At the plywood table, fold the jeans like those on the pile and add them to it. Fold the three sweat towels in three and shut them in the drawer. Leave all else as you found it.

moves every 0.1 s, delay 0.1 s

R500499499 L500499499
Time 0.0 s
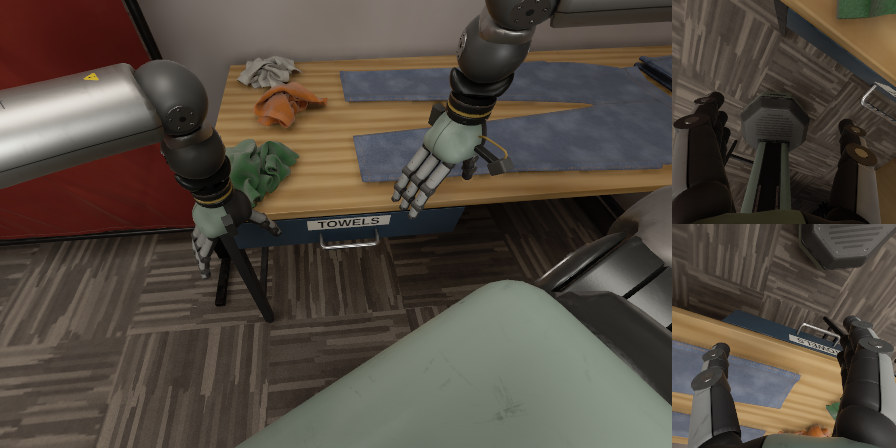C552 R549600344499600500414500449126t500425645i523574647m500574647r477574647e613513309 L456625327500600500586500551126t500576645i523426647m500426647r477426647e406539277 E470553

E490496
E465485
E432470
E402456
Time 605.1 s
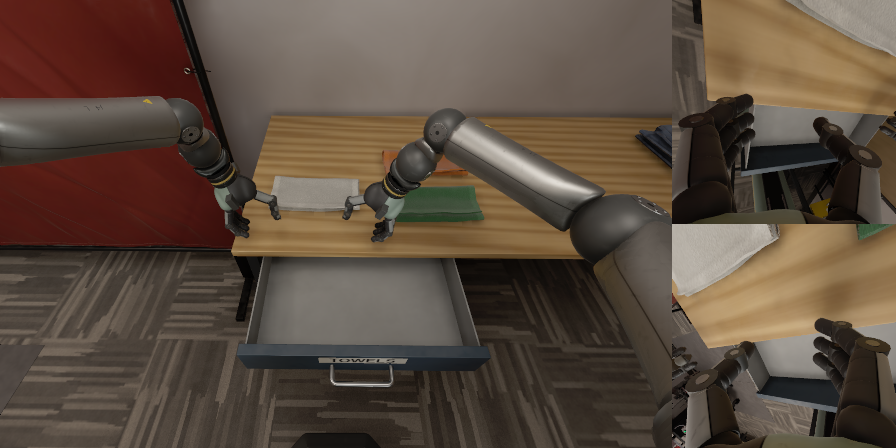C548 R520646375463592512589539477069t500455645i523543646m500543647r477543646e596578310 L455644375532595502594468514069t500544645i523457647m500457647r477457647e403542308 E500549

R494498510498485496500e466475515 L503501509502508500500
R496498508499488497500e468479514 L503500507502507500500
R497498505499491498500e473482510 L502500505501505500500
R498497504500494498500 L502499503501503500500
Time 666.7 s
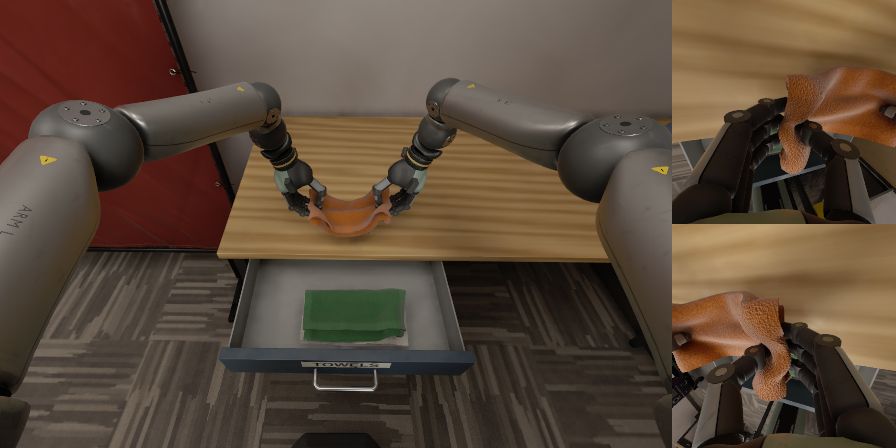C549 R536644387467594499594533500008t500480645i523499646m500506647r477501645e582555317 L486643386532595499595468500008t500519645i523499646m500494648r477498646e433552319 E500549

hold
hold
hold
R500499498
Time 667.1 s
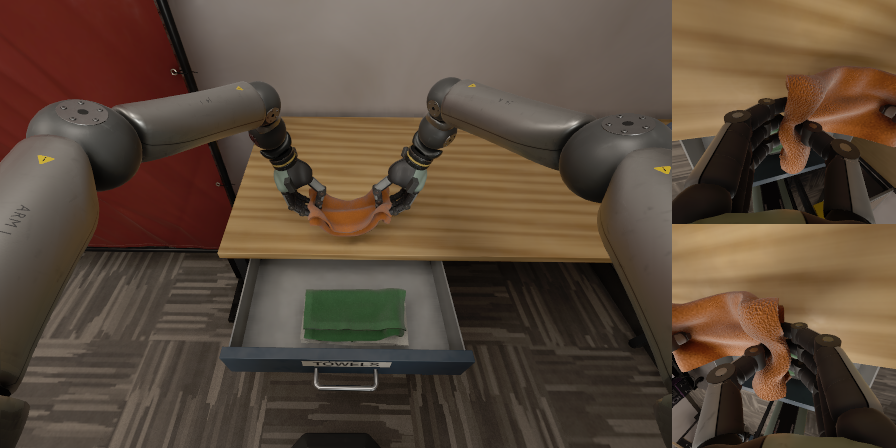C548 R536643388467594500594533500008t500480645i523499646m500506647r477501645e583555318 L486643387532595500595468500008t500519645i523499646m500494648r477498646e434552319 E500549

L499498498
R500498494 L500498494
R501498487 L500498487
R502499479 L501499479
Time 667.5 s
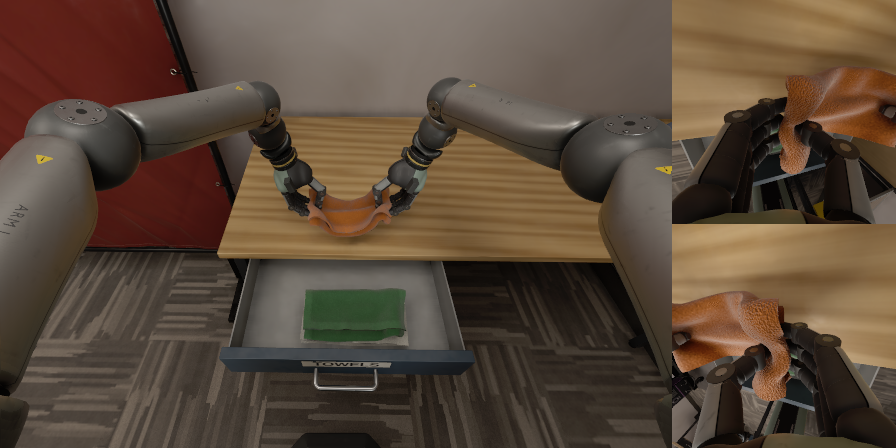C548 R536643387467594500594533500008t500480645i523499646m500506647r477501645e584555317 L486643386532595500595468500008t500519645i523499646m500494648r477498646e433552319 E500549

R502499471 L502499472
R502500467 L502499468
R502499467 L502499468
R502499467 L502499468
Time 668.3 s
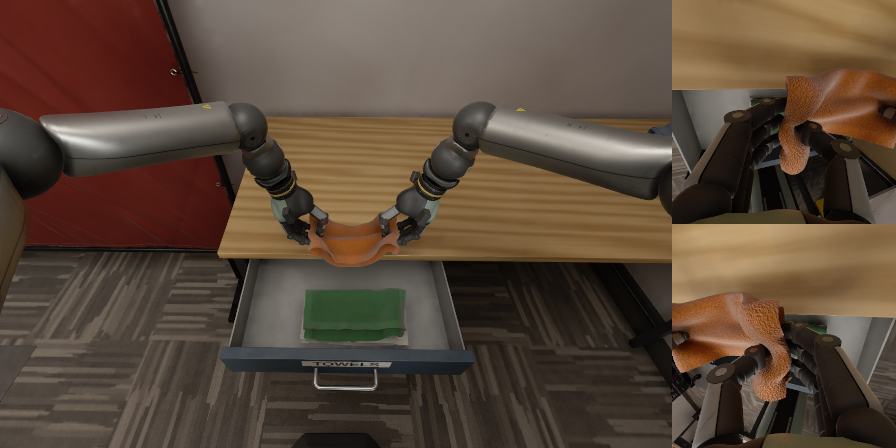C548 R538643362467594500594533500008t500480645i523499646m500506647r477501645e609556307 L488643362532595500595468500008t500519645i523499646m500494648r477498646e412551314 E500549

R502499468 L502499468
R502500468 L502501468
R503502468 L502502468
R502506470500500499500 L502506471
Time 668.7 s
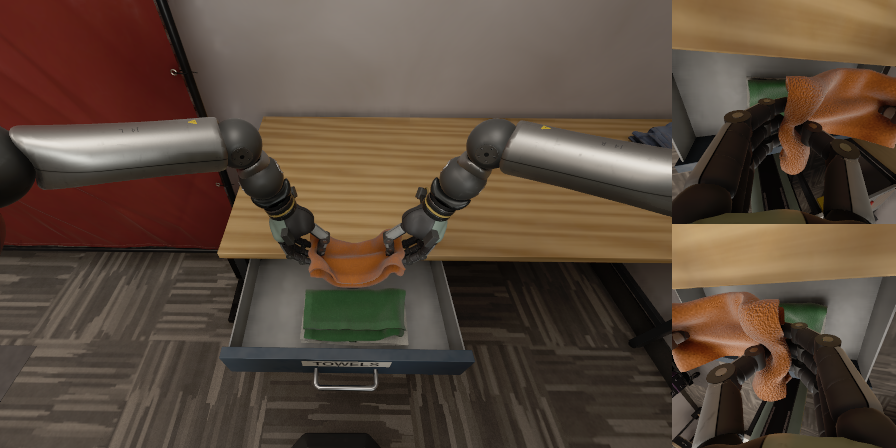C548 R539643349467594500594533500008t500480645i523499646m500506647r477501645e617557300 L489643348532595500595468500008t500519645i523499646m500494648r477498646e406552311 E500549

R501512472 L501512473
R501519476 L501519477
R501524482 L500524482
R500527487 L500527487
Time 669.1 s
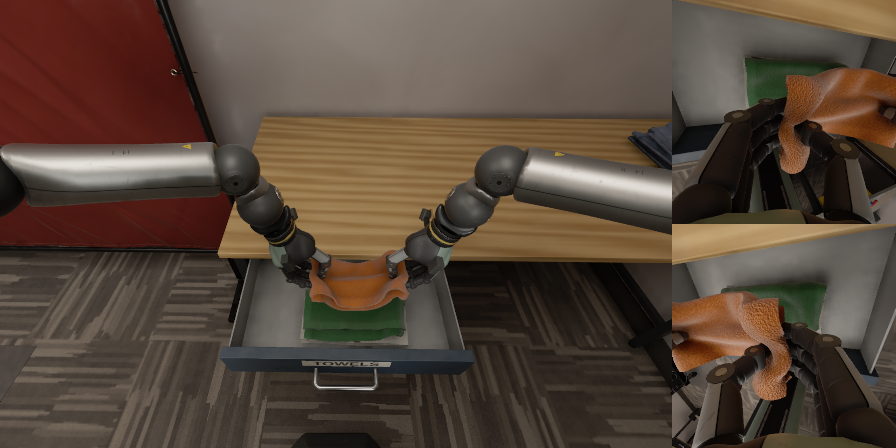C548 R540649337468595501595532499008t500480645i523499646m500506647r477501645e622561296 L490649337532595500595468500008t500519645i523499646m500494648r477498646e402556310 E500549

R500528491 L500529492
R500529494 L500529494500500499500
R500530495e496513502 L499530495e505517500
R500530496e495513502 L499530497e506515501
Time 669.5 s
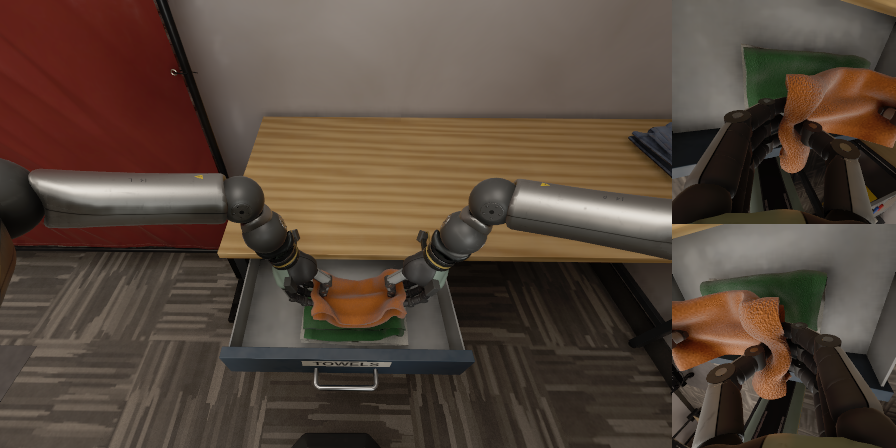C548 R540662333468595500595532499008t500480645i523499646m500506647r477501645e622567295 L490662333532595499595468500008t500519645i523499646m500494648r477498646e403564309 E500549

R500530498e494515502 L499530498
R501528500e494514502 L499528499
R501523500 L499523500
R501518500 L499518500
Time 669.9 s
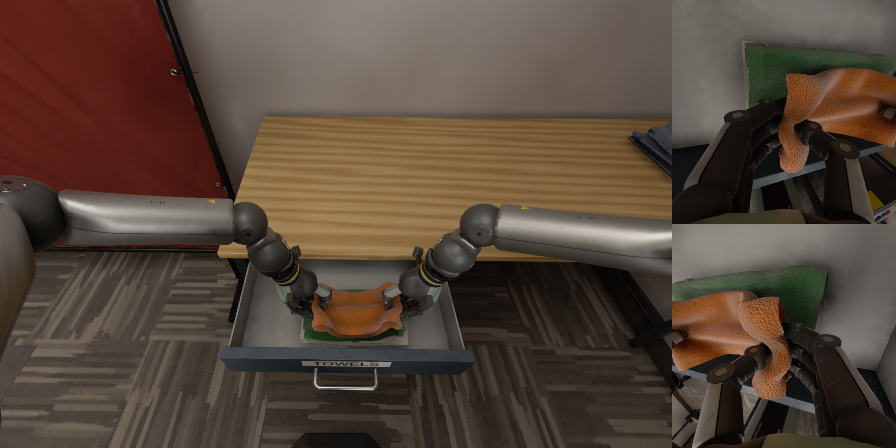C548 R540675332468595500595532499008t500480645i523499646m500506647r477501645e620573296 L490675332533595499595467500008t500519645i523499646m500494648r477498646e405570309 E500549

R500513500 L499513500
R500508500 L499508500
hold
hold
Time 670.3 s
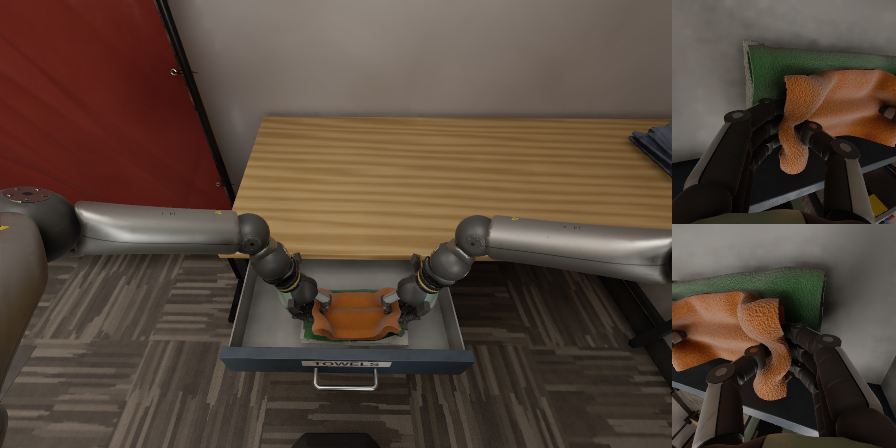C548 R541682333468595500595532499008t500480645i523499646m500506647r477501645e618576296 L489682332532595499595468499008t500519645i523499646m500494648r477498646e407574309 E500549

hold
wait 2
R499499501
R499499502 L500499500
hold
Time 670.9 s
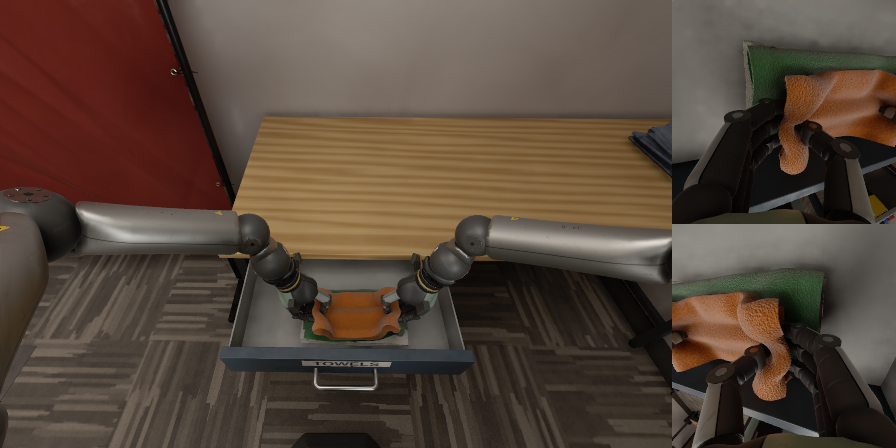C548 R541682333468595500595532499008t500480645i523499646m500506647r477501645e618576296 L489682333533595500595467500008t500519645i523499646m500494648r477498646e407574309 E500549

hold
hold
R500497499t500520492i500494497m500489495r500495497 L499497499501500500500t500479491i500506497m500512494r500506497
R501495499500500501500t500506497i500510501m500505499r500510501 L498495499t500494496i500491501m500496498r500491501
R501494499t500486500i500530502m500523500r500531502 L498495499t500515500i500473502m500478500r500473502
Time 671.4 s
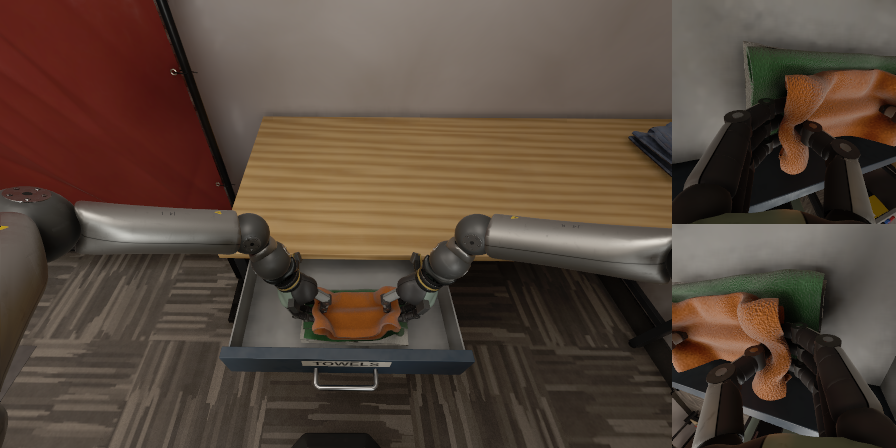C548 R541681333468595500595532499009t500480645i523500646m500506647r477501645e618576296 L489681333532595500595468499008t500519645i523498646m500493648r477498646e406574309 E500549

R501495499t500476500i500535502m500535500r500535502 L498495499t500525500i500461501m500465499r500461501
R502495499t500474500i500529500m500534499r500530500 L498495500t500527500i500466500m500467499r500466500
R502496499t500483500i500521499m500520499r500520499 L498495500t500518500i500480499m500480499r500480499
R502497499t500493500m500508499r500510499 L497497499t500508499m500493499
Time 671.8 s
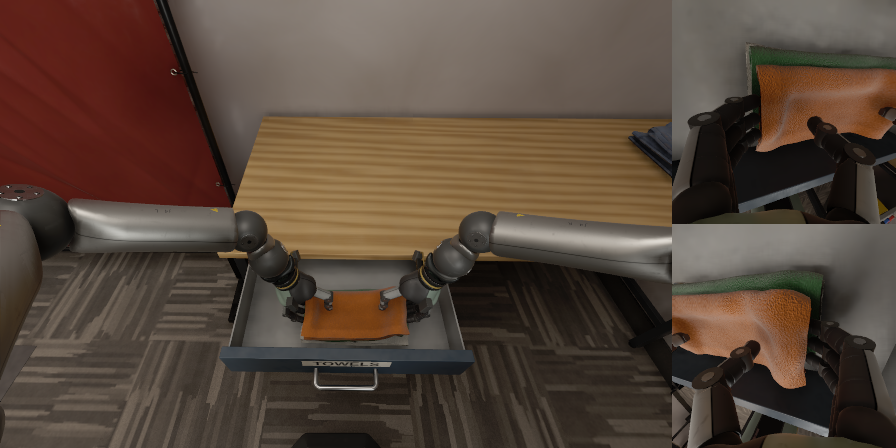C548 R541679333467594500594533499063t500459645i523534648m500540647r477536648e619575296 L489679333532595500595468499062t500540645i523461647m500460647r477461647e405573309 E500549

R503498499 L496498499
R504498499 L495498499
R504498499m500499500 L494498499
R505498499 L494498499
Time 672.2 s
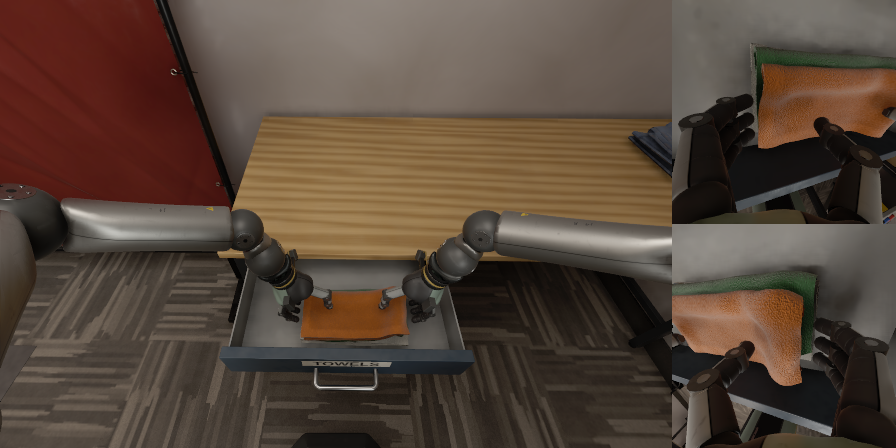C548 R543679333467594500594533499070t500455645i523543647m500544647r477543647e620575295 L487678333532595500595468499070t500545645i523457647m500457647r477457647e404572308 E500549

R505498499 L494498499
R505498499 L494498499
R506498499 L494499499
R505498499 L495499499
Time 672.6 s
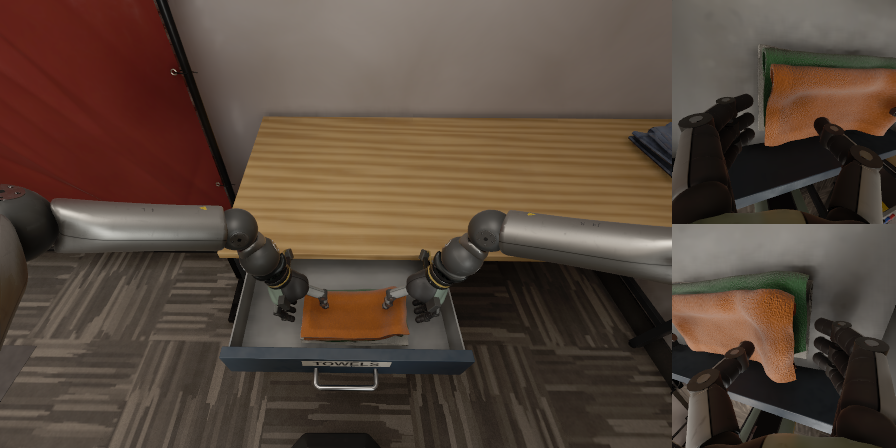C548 R545678333467594500594533499070t500455645i523543647m500543647r477543647e622574294 L484678333532595500595468499070t500545645i523457647m500457647r477457647e402572307 E500549

R504498499 L496498499
R504497499 L496497499
R503497500 L496497499
R503496500 L496496499
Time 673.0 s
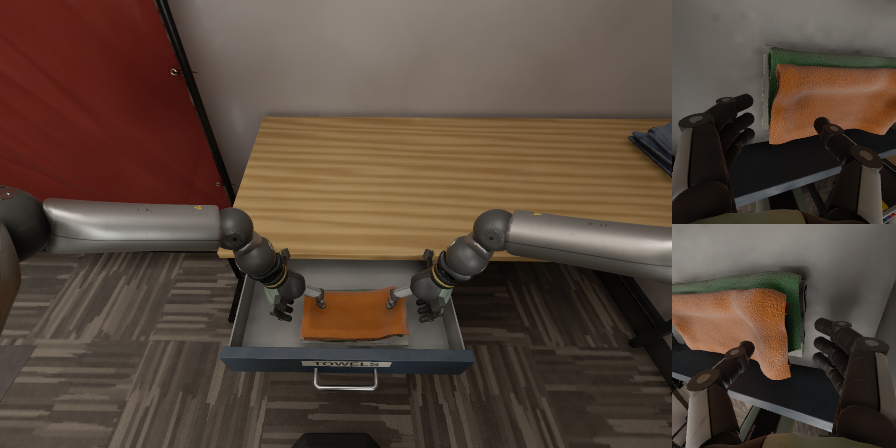C548 R548677333467594500594533499070t500455645i523543647m500543647r477543647e623573292 L483677333532595500595468499070t500545645i523457647m500457647r477457647e400571307 E500549

R503495499 L497495499
R502492499 L498492500
R501489499 L498488500
R501486498 L498485499
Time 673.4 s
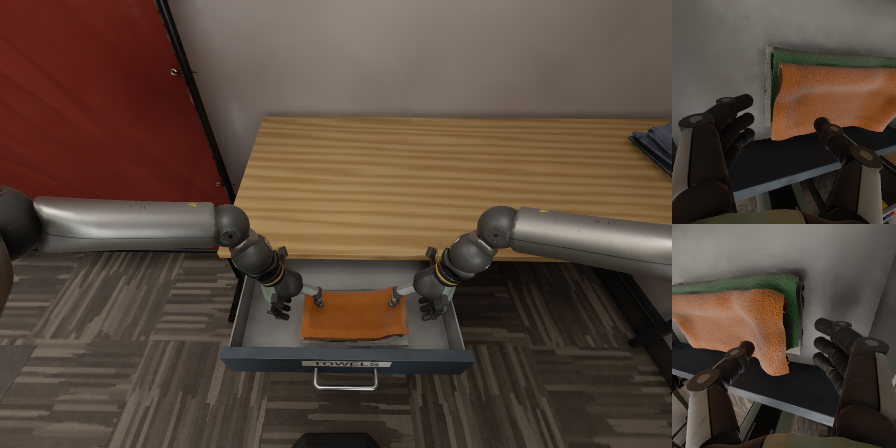C548 R549675333467594500594533499070t500455645i523543647m500543647r477543647e624572292 L481675333532595500595468499070t500545645i523457647m500457647r477457647e399570306 E500549

R502485498 L497485499
R502487499 L497488499
R501491500 L499492499
L499496499
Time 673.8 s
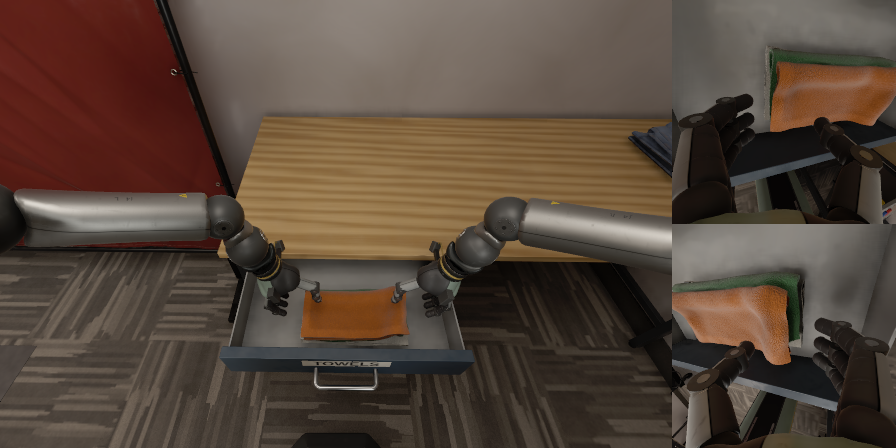C548 R550669333467594500594533499070t500455645i523543647m500543647r477543647e626569291 L481669333533595500595467499070t500545645i523457647m500457647r477457647e397566305 E500549

R500498499
R500499499
hold
R499499498t500501500i500498500m500498500r500498500 L500498499
R499496492t500505500i500495500m500495500r500495500 L498494499
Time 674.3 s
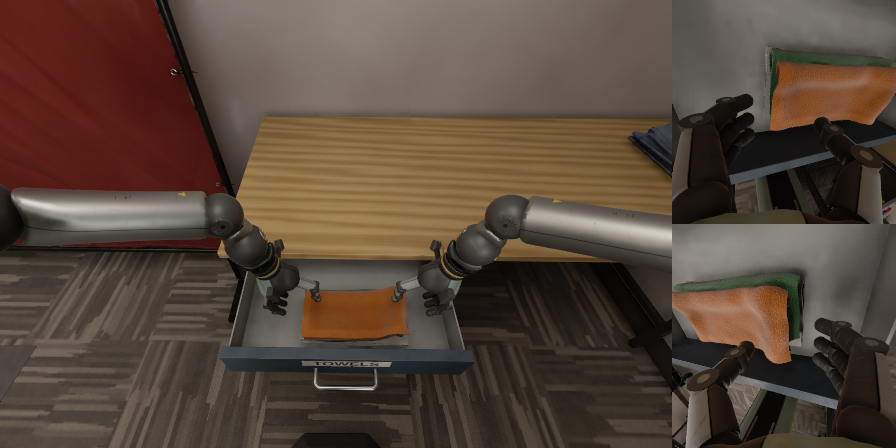C548 R550669333467594500594533499070t500455645i523543647m500543647r477543647e626569290 L480669333532595500595468499070t500545645i523457647m500457647r477457647e397566305 E500549

R500492485t500508500i500492500m500492500r500492500 L495489499
R500489476t500511500i500489500m500489500r500489500 L492483498
R499488468501500499500t500512500i500488500m500488500r500488500 L490479498
R498491465502500498500t500512500i500488500m500488500r500488500 L488479498
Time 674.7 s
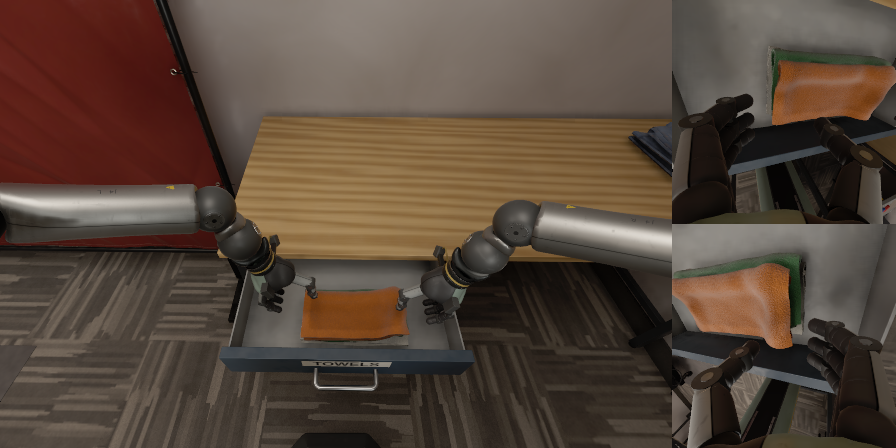C548 R550665325467595501595533499053t500463645i523534647m500534647r477534647e629568287 L478663333533595500595467499070t500545645i523457647m500457647r477457647e394563304 E500549

R497494463503500498500t500512500i500488500m500488500r500488500e509497488 L485479499
R496498463504501498500t500512500i500488500m500488500r500488500e508498489 L483482498
R496499463505501498500t500513500i500488500m500488500r500488500 L481484498
R496500462504501497500t500504499i500498499m500498499r500498499 L479486497
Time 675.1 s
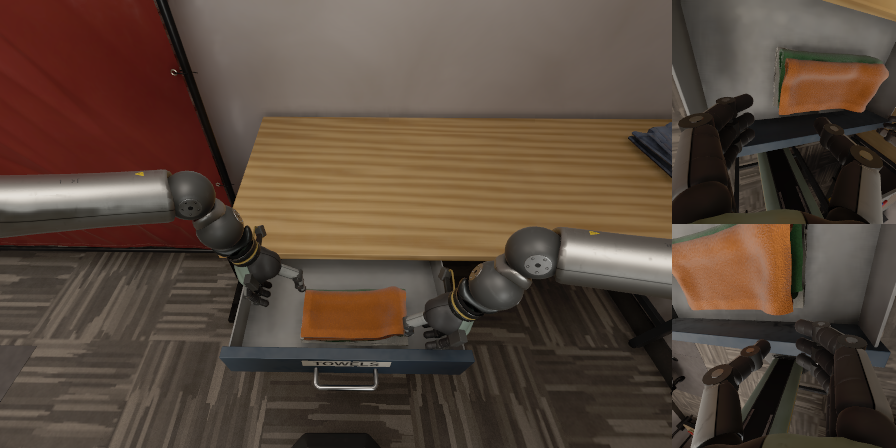C548 R548663310470595506596530500026t500476646i523520647m500520647r477520647e634567281 L471655332533595500595467499070t500545645i523457647m500457647r477457647e388558300 E500549

R496500463504501497500t500511496i500494498m500495498r500494498 L477488497
R496502464505500498500t500503500i500497500m500497500r500497500 L477490496e486490487
R496507466506500498500t500502500i500499500m500500501r500499500 L477490497e487490487
R496516474508501497500t500507498i500497499m500497499r500497499e497520497 L477490497500501501500e488494487
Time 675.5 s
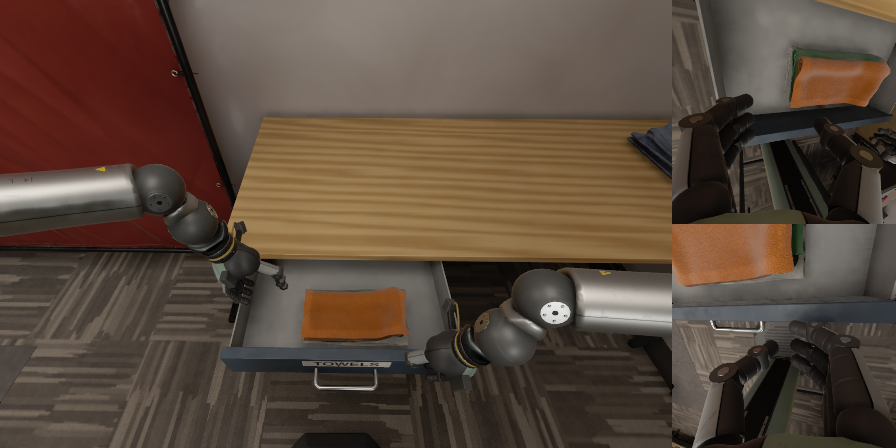C548 R547666294474596514597526502012t500484644i523514646m500515646r477514646e636571277 L462651331533594500594467499070t500545645i523457647m500457647r477457647e381556293 E500549

R495525483511502496500t500500501i500499500m500499500r500499500e498529497 L478491496e488497486
R496527491512502497500t500501500 L480491497e489495487
R497526496511501497500t500507497i500496499m500495499r500496499 L482490498e490495488
R498525498509501497500t500500501i500499501m500499501r500500501 L484493497
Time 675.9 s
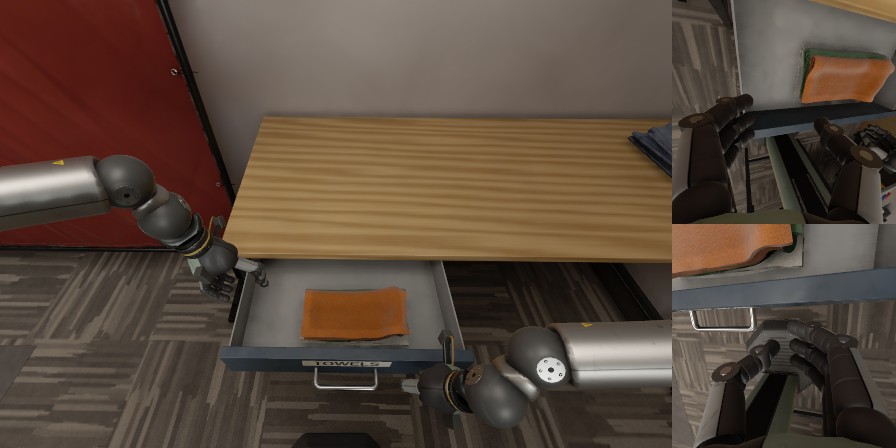C548 R545675288480594529598520502010t500486644i523513646m500514646r477513646e636579274 L452646330532595500595468499070t500545645i523457647m500457647r477457647e376552287 E500549

R499521499508502498500t500505498i500497499m500497499r500498499 L486494498
R499518499508501499500t500496502i500501501m500501501r500501501e494516498 L488495498
R497516499507501499500e482509526 L490495498
R498514500506501499500e469502549 L491496498
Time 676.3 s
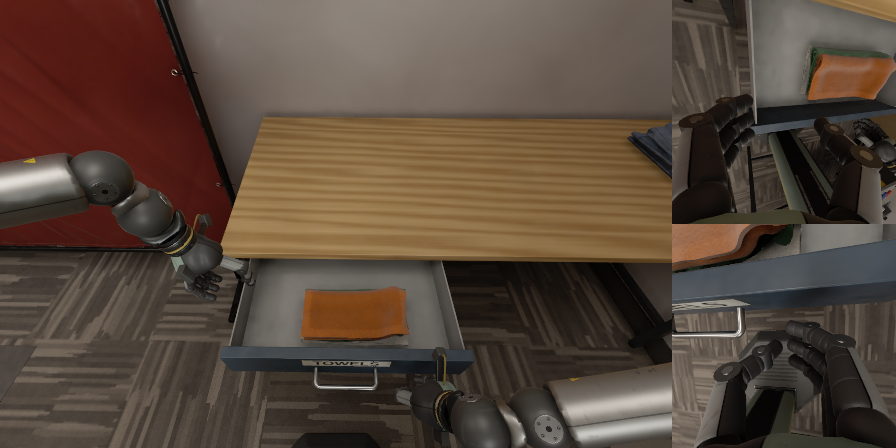C548 R545685287484591539599516502005t500488644i523511646m500512646r477512646e634588270 L446643330532595500595468499070t500545645i523457647m500457647r477457647e372551282 E500549

R502509503504500498500t500498501i500501500e469495546 L494497499
R504503503e485494522
R502500500501501500500 L500498499
hold
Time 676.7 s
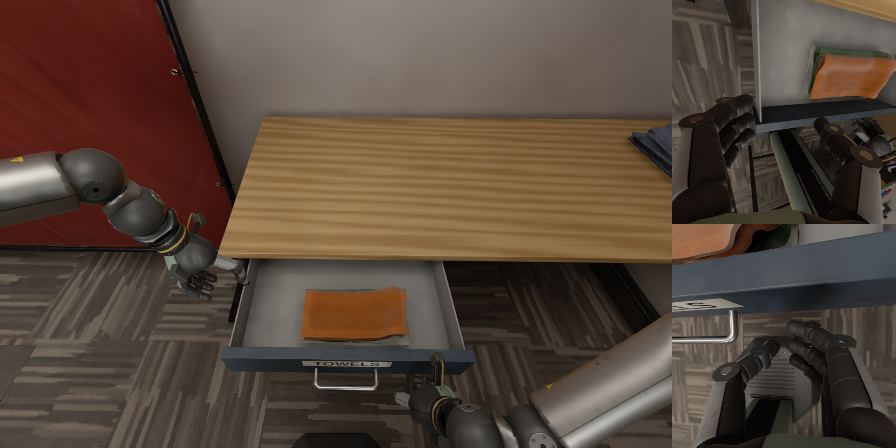C548 R546688288486589543599514503009t500486645i523512646m500512647r477512647e624587286 L444643329532595500595468499070t500545645i523457647m500457647r477457647e371551280 E500549

R500499499501500500500
R500500499
R500500499
hold
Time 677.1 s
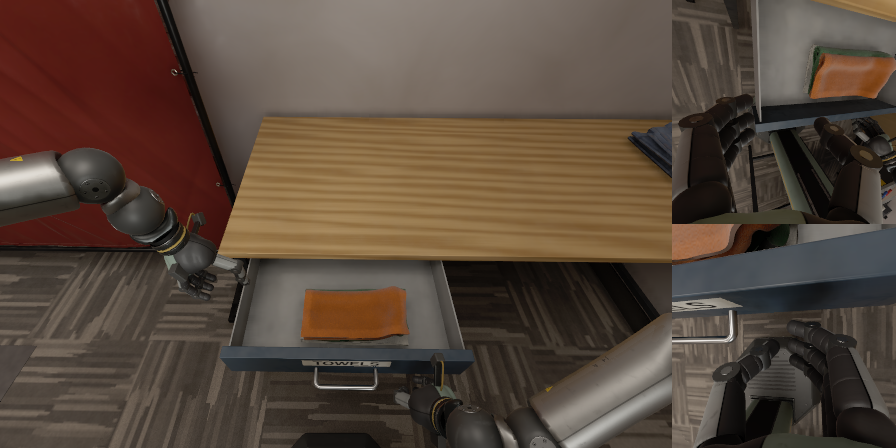C548 R545688288486589543599514503009t500486645i523512646m500512647r477512647e623588287 L444642329532595500595468499070t500545645i523457647m500457647r477457647e371551280 E500549

hold
hold
R501500498 L501500499
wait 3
R500499499
R500499500
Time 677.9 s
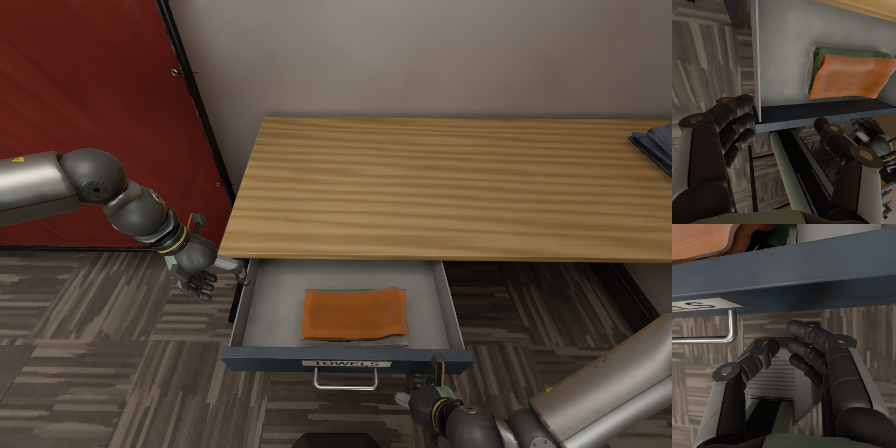C548 R545688288486589543599514503009t500486645i523512646m500512647r477512647e623588286 L444643329532595500595468499070t500545645i523457647m500457647r477457647e371551280 E500549

R501499503
R501499506501500500500
R500499508
R500500510501500500500
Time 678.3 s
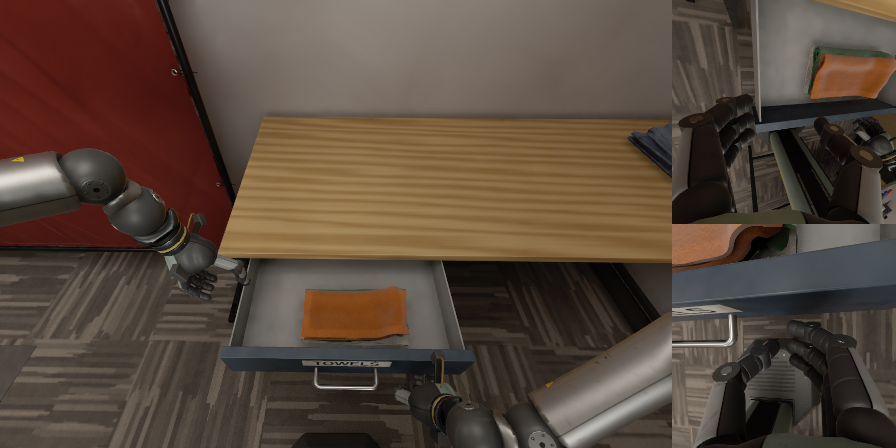C548 R546688290486589544599514503009t500486645i523512646m500512647r477512647e624587286 L444643329532595500595468499070t500545645i523457647m500457647r477457647e371551280 E500549

R501500513501500500500
R501499515501500500500
R501499518502500500500
R501499519502500500500 L500499499
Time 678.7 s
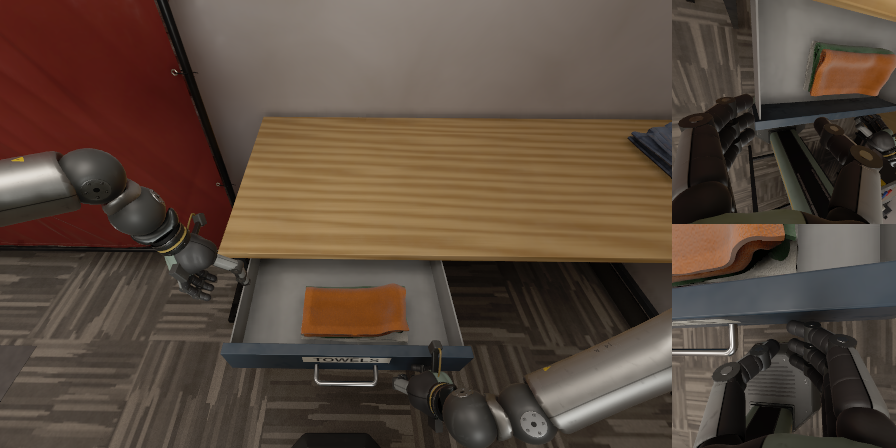C548 R545688296486588545599514503009t500486645i523512646m500512647r477512647e625585286 L444643329532595500595468499070t500545645i523457647m500457647r477457647e371551280 E500549

R500499521502500500500i500501501
R500499521502500500500
R500499521502500500500
R501500521502500500500
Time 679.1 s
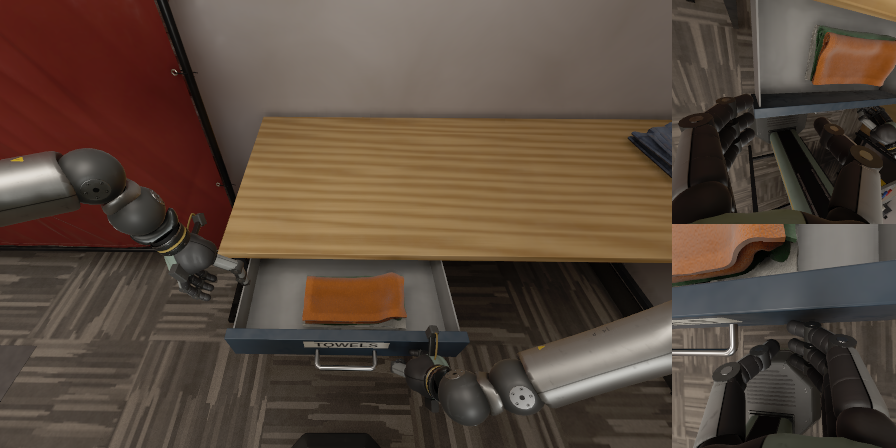C548 R545688304486587547599514503009t500486645i523513647m500512647r477512647e625583287 L444643329532595500595468499070t500545645i523457647m500457647r477457647e371551280 E500549

R501499522502501501500
R500499520502500500500
R500499519502500500500
R500499518502500500500i500501500
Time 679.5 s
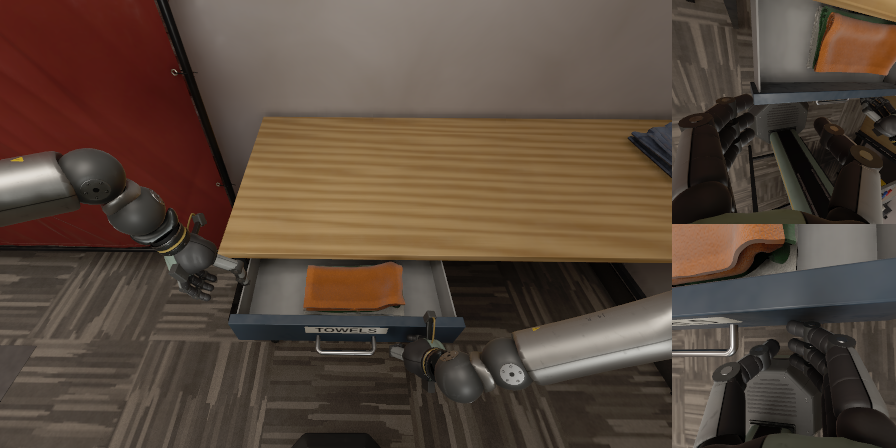C548 R546688313486586549599514503009t500486645i523512647m500512647r477512647e625582288 L444643329532595500595468499070t500545645i523457647m500457647r477457647e371551280 E500549

R500499516502500500500i500501500
R500499514502500500500
R501499512
R501499510
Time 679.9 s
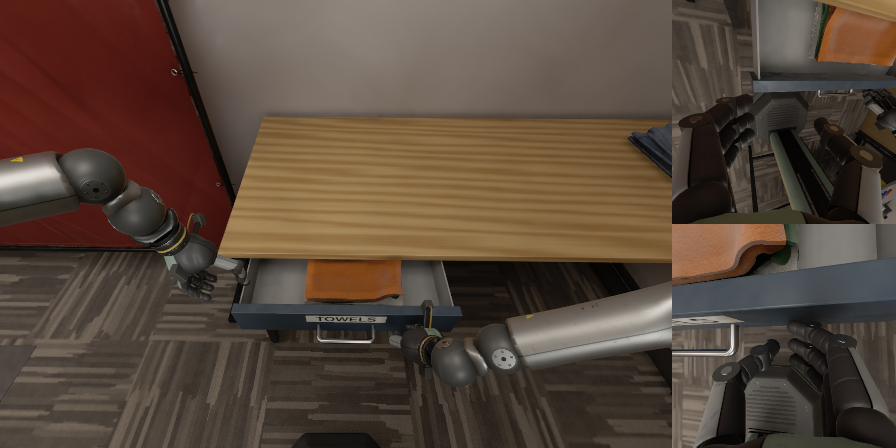C548 R546688319486585551599514504009t500486645i523513647m500512647r477512647e624581289 L444643329532595500595468499070t500545645i523457647m500457647r477457647e371551280 E500549

R500499506501500500500
R500499504
hold
R500499501
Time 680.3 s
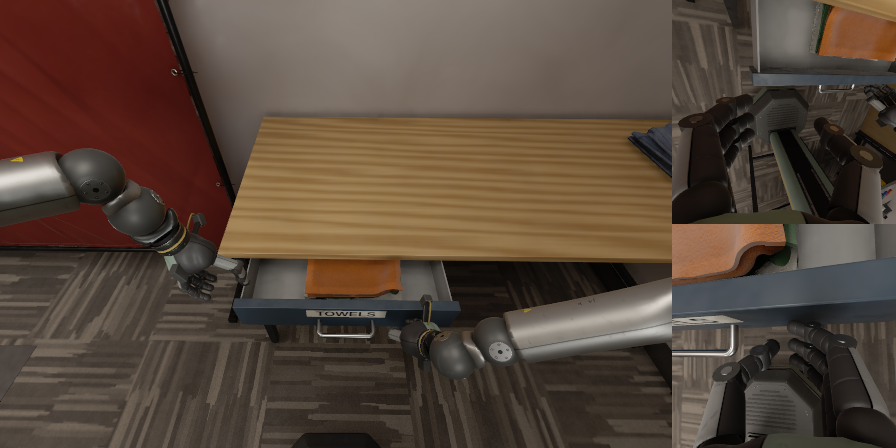C548 R546688322486584552599514504009t500486645i523513646m500512647r477512647e624581290 L444643329532595500595468499070t500545645i523457647m500457647r477457647e371551280 E500549

hold
hold
R500499503501500500500
R500499505
R500499509502501500500
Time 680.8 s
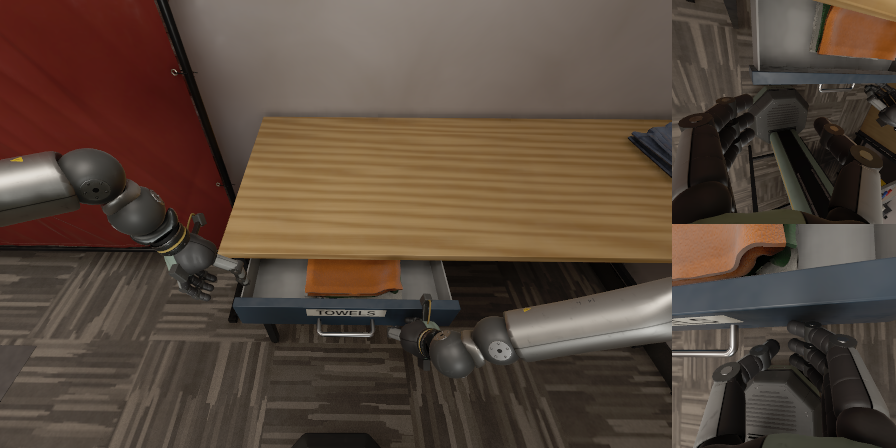C548 R546688323486584552599514504009t500486645i523513646m500512647r477512647e624581290 L444643329532595500595468499070t500545645i523457647m500457647r477457647e371551280 E500549

R500499512
R500499515502500500500i500501501
R500499517503500500500
R500499520503500500500
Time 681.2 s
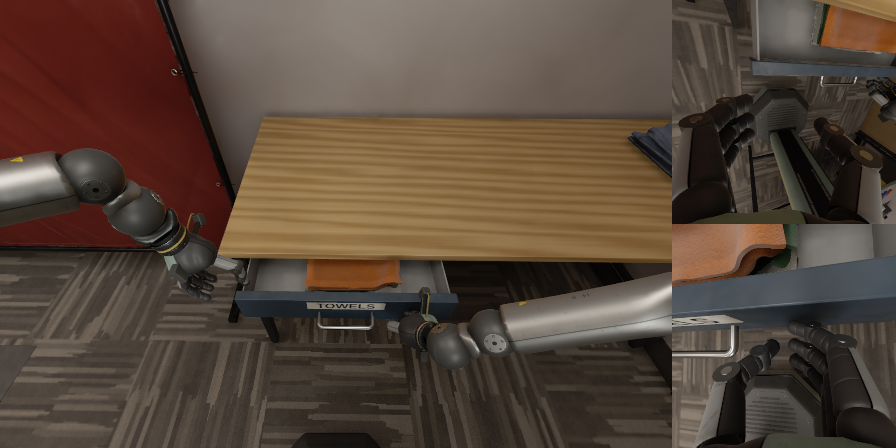C548 R546688328486583554599514503009t500486645i523513647m500512647r477512647e623581291 L444643329532595500595468499070t500545645i523457647m500457647r477457647e371551280 E500549

R500499521503500500500
R501499523503500500500
R500499523503500500500
R500499523503500500500
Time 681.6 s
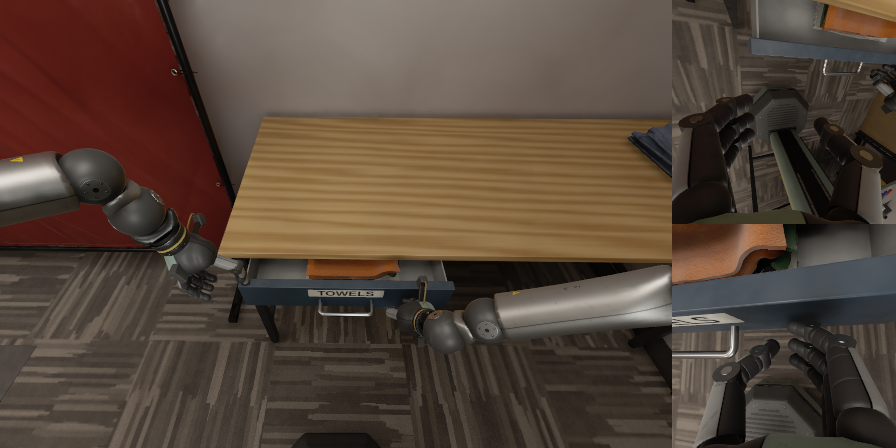C548 R546688338487581557599514504009t500486645i523513647m500512647r477512647e621581293 L444643329532595500595468499070t500545645i523457647m500457647r477457647e371551280 E500549

R501499522503500500500
R501499520503500500500i500500499
R500498518
R500498515502500500500
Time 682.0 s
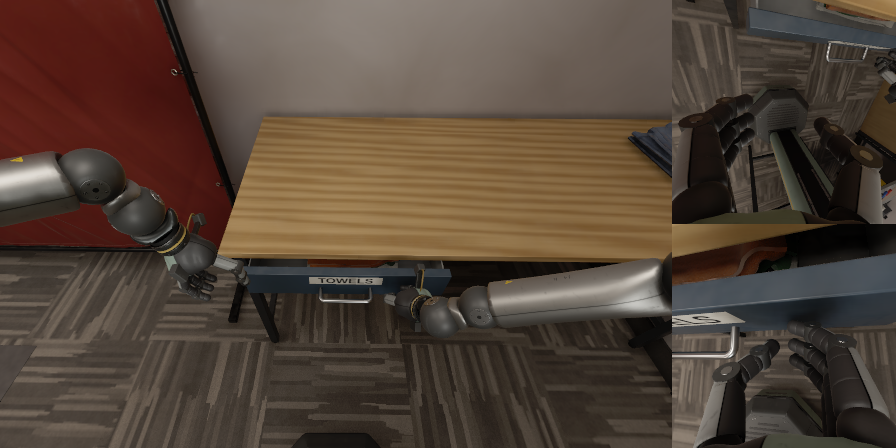C548 R546688347487579560599514504009t500486645i523513647m500512647r477512647e619581295 L444643329532595500595468499070t500545645i523457647m500457647r477457647e371551280 E500549

R500499512
R500499508502500500500i500500501
R500499505i500500501
hold
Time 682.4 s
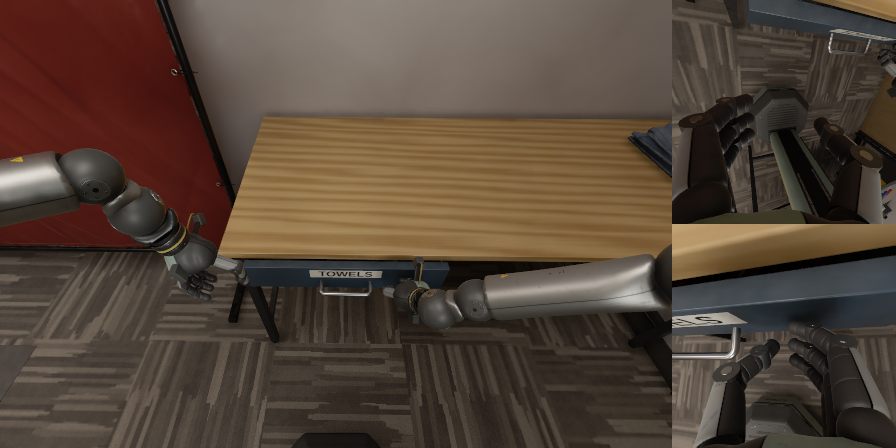C548 R546688351487577562599514504009t500486645i523513646m500512647r477512647e617581296 L444643329532595500595468499070t500545645i523457647m500457647r477457647e371551280 E500549

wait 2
R500500501
R500500503
R500500504
R500499504
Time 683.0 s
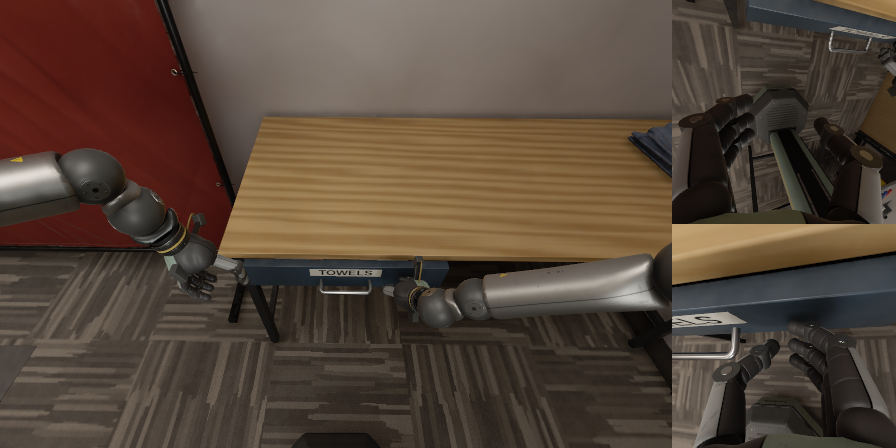C548 R546688353487577562599514504009t500486645i523512647m500512647r477512647e617581296 L444643329532595500595468499070t500545645i523457647m500457647r477457647e371551280 E500549

R500499504
R500500504
R500500505
R500499505
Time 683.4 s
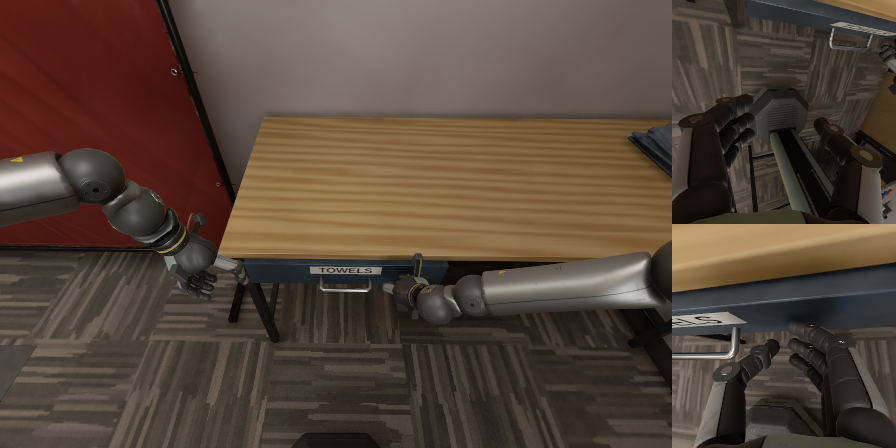C548 R546688354487577562599513504009t500486645i523512647m500512647r477512647e617581297 L444643329532595500595468499070t500545645i523457647m500457647r477457647e371551280 E500549

R500499505
R500499504
R500499504
R500499504
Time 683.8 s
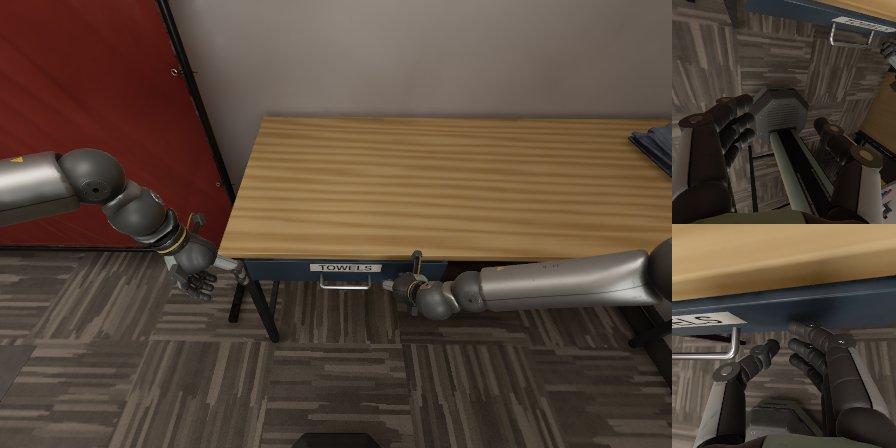C548 R546688356487577562599514504009t500486645i523512647m500512647r477512647e616581297 L444643329532595500595468499070t500545645i523457647m500457647r477457647e371551280 E500549

R500499505
R500499505i500501500
R500499505
R500499506
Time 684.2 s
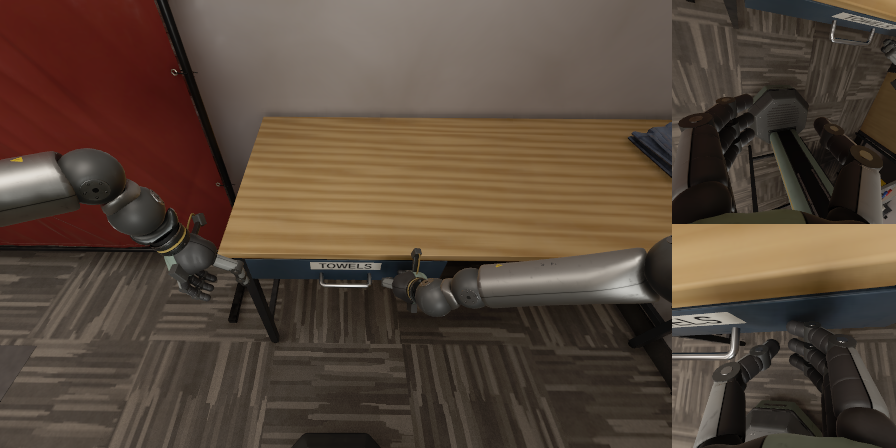C548 R546688358487577562599513504009t500486645i523512646m500512647r477512647e615581298 L444643329532595500595468499070t500545645i523457647m500457647r477457647e371551280 E500549

R500499499
Ri500502502
hold
hold
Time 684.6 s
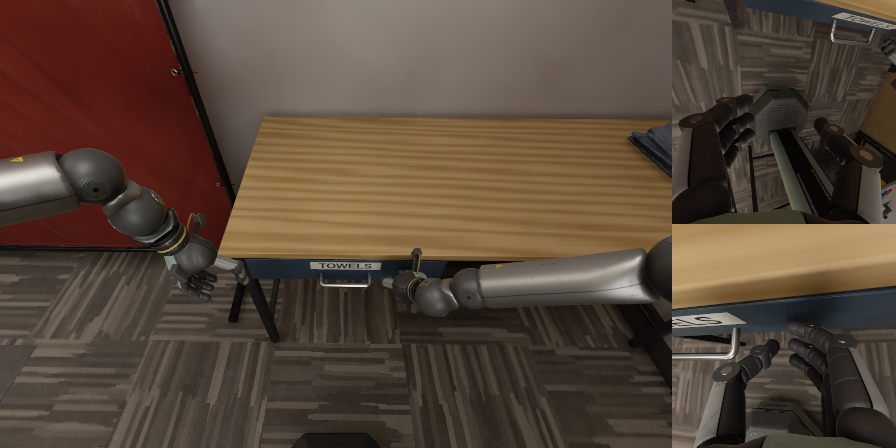C548 R546688358487577562599514504009t500486645i523512646m500512647r477512647e616581297 L444643329532595500595468499070t500545645i523457647m500457647r477457647e371551280 E500549

hold
Ri500502501
R500499498t500498500i500505501m500502500r500502500
R500498491t500494500i500509501m500506500r500506500
R500496482t500491500i500512501m500509500r500509500
